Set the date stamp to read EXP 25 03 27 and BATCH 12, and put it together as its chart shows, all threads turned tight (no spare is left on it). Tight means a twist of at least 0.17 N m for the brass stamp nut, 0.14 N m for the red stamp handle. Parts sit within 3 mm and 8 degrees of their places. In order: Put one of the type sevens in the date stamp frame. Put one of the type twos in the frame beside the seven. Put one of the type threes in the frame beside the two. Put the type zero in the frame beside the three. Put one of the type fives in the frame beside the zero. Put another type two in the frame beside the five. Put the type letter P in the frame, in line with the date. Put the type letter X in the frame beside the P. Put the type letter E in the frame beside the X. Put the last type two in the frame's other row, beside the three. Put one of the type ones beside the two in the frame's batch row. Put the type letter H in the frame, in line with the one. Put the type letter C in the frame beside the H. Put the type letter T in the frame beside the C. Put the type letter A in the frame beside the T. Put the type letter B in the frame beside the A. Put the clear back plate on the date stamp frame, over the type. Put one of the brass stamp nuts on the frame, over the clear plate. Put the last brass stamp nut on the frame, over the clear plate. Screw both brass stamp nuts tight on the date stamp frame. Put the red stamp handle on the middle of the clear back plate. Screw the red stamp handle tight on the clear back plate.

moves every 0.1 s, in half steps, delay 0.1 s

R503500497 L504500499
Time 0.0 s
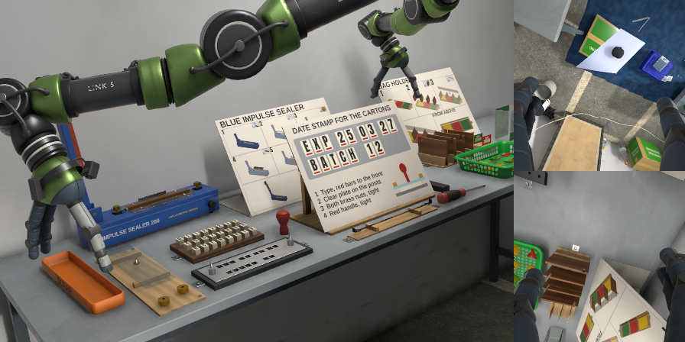C516 R606588751500600500416500554126t500425646i512574647m488574647e615517678 L422588464500600500584500446126t500575645i512426647m488426647e492517486

R503496497e496488499 L504496499e498488501
R503484497e498478501 L504484499e499478502
R503466495e498466501 L504466499e499466502
R503448495e498456499 L506448500e501456502
R503432495e498440501 L506432500e499440502
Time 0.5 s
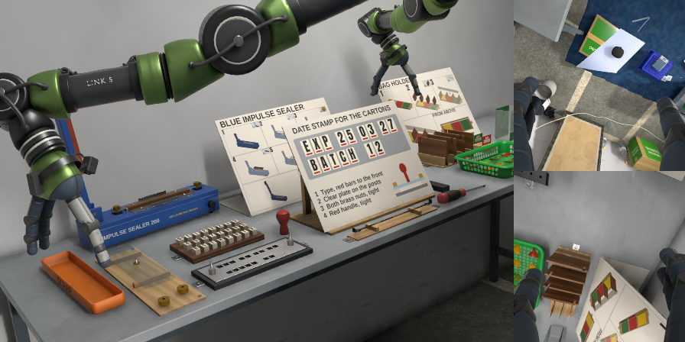C516 R606585751500600500416500554126t500425646i512574647m488574647e615516678 L422585464500600500584500446126t500575645i512426647m488426647e492516486

R503430495e496432501 L506430500e499432502
R503430495e497426503 L506430500e496426501
R503434495e497428503 L506434500e496428501
R503434495e497426503 L506434498e496426501
R503436495e497428503 L504436499e496428501
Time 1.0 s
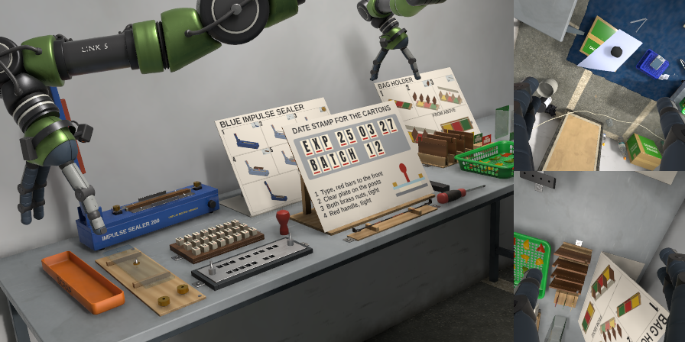C516 R607572751500600500416500554126t500425646i512574647m488574647e615505678 L422572464500600500584500446126t500575645i512426647m488426647e492505486

R503436495e497428503 L506436498e496428501
R503442495e498432501 L506442498e499432502
R503456495e497434503 L506456500e496434501
Re497452503 Le496452501
L504488501
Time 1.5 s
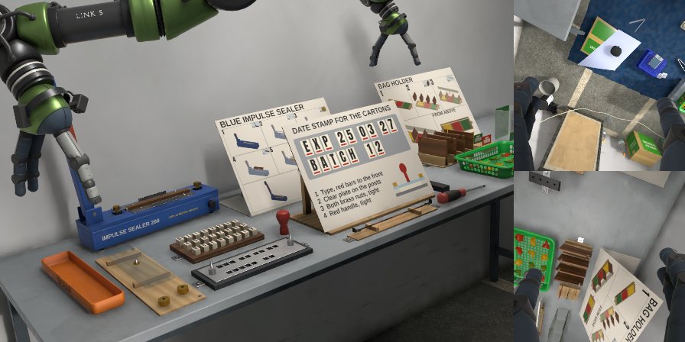C516 R607561750500600500416500554126t500425646i512574647m488574647e615493678 L422561464500600500584500446126t500575645i512426647m488426647e492493486

hold
hold
hold
hold
hold
B501501499
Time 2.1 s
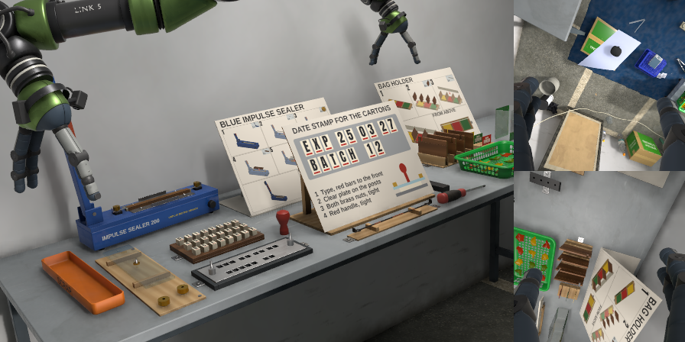C516 R606561751500600500416500554126t500425646i512574647m488574647e615490678 L422560464500600500584500446126t500575645i512426647m488426647e492489486

L506500498 B504506495
B509515487
B516525478
B523534470
B530542463
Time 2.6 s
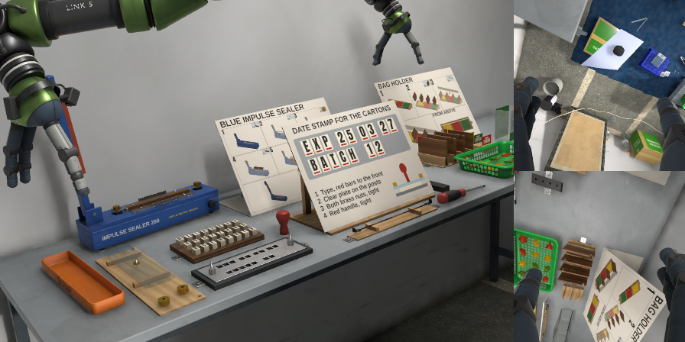C516 R610561749500600500418500557126t500425646i512574647m488574647e614489676 L416559469500600500582500443126t500575645i512426647m488426647e484489488

B534549457
B538554453
B539556451
B540556450
B539555450
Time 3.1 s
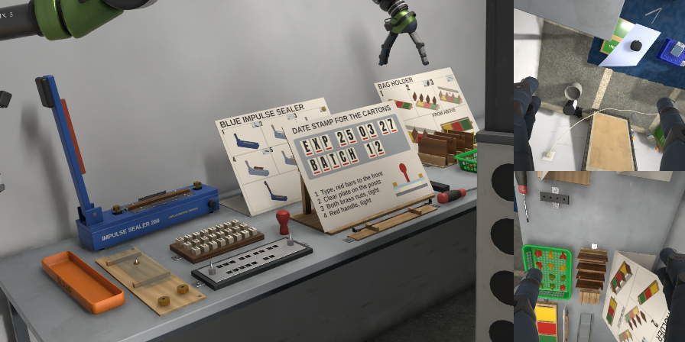C516 R611560738500600500427500569126t500425646i512574647m488574647e607489665 L377561491500600500573500431126t500575645i512426647m488426647e450489500

B537552453
B533547458
B528541464
B522533471
B516524479
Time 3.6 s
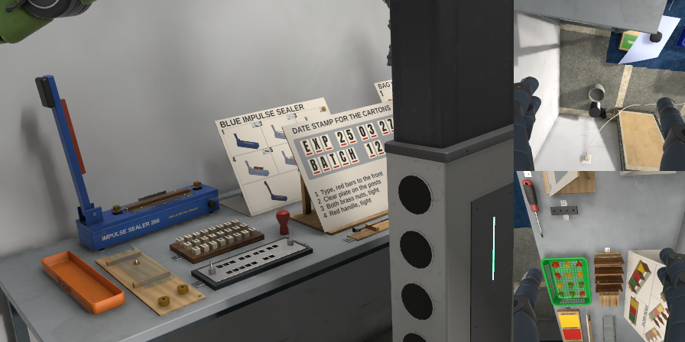C516 R614560727500600500439500579126t500425646i512574647m488574647e598490656 L343561520501600500561499421126t500575645i512426647m488426647e417489517

B509514488
hold
hold
hold
hold
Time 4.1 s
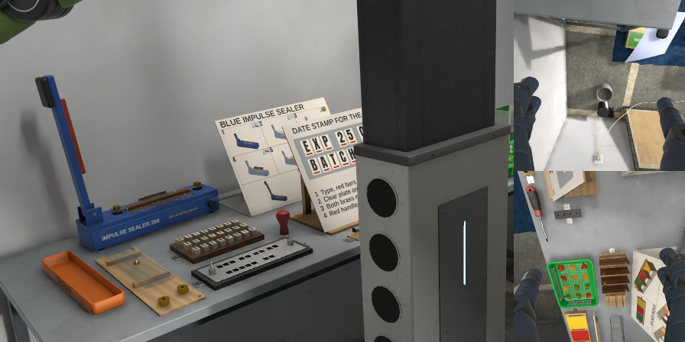C516 R615560724500600500443500582126t500425646i512574647m488574647e596490653 L336561528500600500557500418126t500575645i512426647m488426647e409490523

hold
R495498497
hold
hold
hold
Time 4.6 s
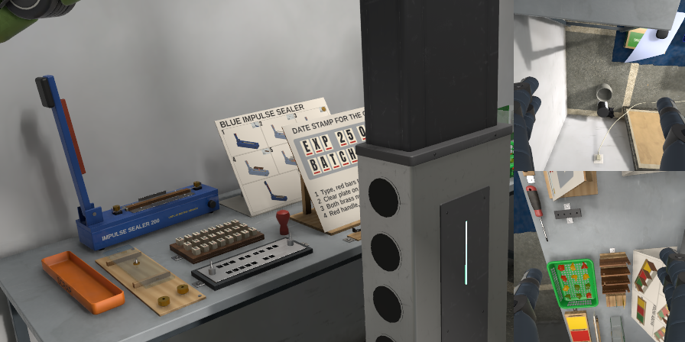C516 R615560724500600500443500582126t500425646i512574647m488574647e596489654 L336561528500600500557500418126t500575645i512426647m488426647e409489523

hold
hold
hold
hold
hold
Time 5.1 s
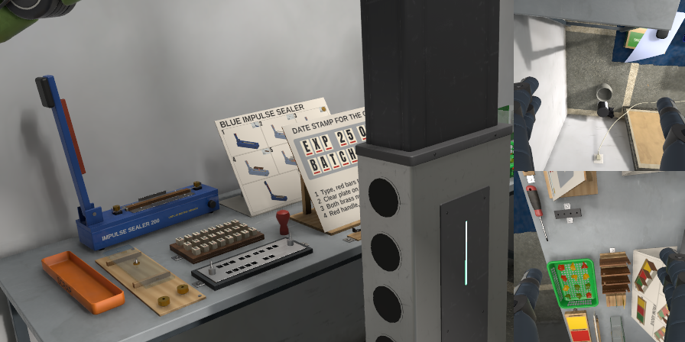C516 R615560724500600500443500582126t500425646i512574647m488574647e596489654 L336560528500600500557500418126t500575645i512426647m488426647e409489523

L515516509503518495500t500492500i500508500m500508500
L527534522509538488500t500488500i500512500m500512500
L546554543511560481500t500489500i500511500m500511500
L558566558512572476500t500489500i500511500m500511500
L569572573510574474500t500489500i500511500m500511500
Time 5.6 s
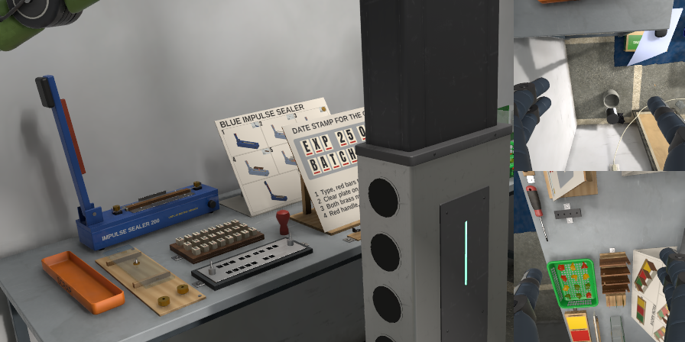C516 R615560724500600500443500582126t500425646i512574647m488574647e596489654 L340565532507600503541500409107t500563646i512439647m488439647e411493524

L577574579510572474500t500489500i500511500m500511500
L584572582507566477500t500489500i500511500m500511500
L588572581507562479500t500489500i500511500m500511500
L593568580506560482500t500489500i500511500m500511500
L596566580508560484500t500489500i500511500m500511500
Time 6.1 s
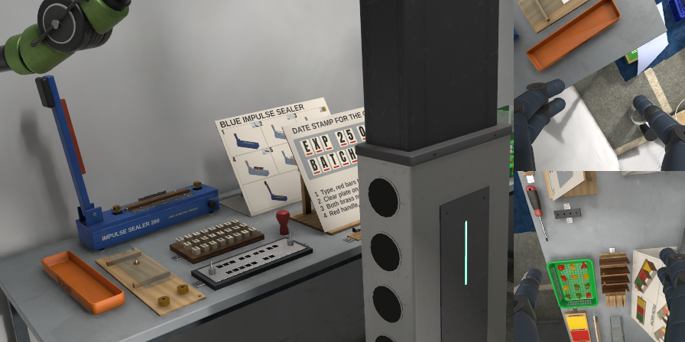C516 R615560724500600500443500582126t500425646i512574647m488574647e596489654 L355579548524597501497502400073t500546646i512456647m488456647e420505532

L599564578510560487500t500489500i500512500m500512500
L600562579511560489500t500488500i500512500m500512500
L602560578513562490500t500487500i500512500m500512500
L603558577514564492500t500487500i500513500m500513500
L603558574515568493500t500496499i500504499m500504499
